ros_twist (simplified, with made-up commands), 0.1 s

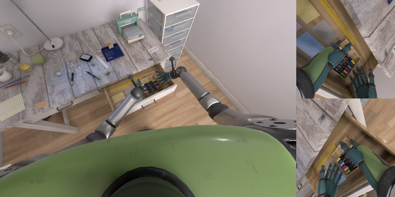R 553 -136 734, -5 93 -36, 58 -26 -77, 48, tips 69 88 87, 34 145 95, 6 156 99, -23 148 93, -50 124 82. L 535 -76 726, 53 -77 -35, -31 -56 77, 47, tips 69 -88 87, 34 -146 93, 6 -155 101, -23 -148 93, -50 -124 81. Camera 108 -10 1427, 39 -7 -92, -17 -99 0

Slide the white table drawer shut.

right_twist: {linear: {x: -0.051, y: -0.009, z: 0.194}, angular: {x: -0.01, y: -0.05, z: 0.03}}
right_gripper: {position: 0.047}
right_thumb: {thumb_x: 0.000, thumb_y: 0.000, thumb_z: 0.000}
right_index: {index_x: 0.000, index_y: 0.000, index_z: 0.000}
right_middle: {middle_x: 0.000, middle_y: 0.000, middle_z: 0.000}
right_ring: {ring_x: 0.000, ring_y: 0.000, ring_z: 0.000}
right_little: {little_x: 0.000, little_y: 0.000, little_z: 0.000}
left_twist: {linear: {x: -0.010, y: 0.009, z: 0.118}, angular: {x: 0.00, y: 0.00, z: 0.00}}
left_gripper: {position: 0.047}
left_thumb: {thumb_x: 0.000, thumb_y: 0.000, thumb_z: 0.000}
left_index: {index_x: 0.000, index_y: 0.000, index_z: 0.000}
left_middle: {middle_x: 0.000, middle_y: 0.000, middle_z: 0.000}
left_ring: {ring_x: 0.000, ring_y: 0.000, ring_z: 0.000}
left_little: {little_x: 0.000, little_y: 0.000, little_z: 0.000}
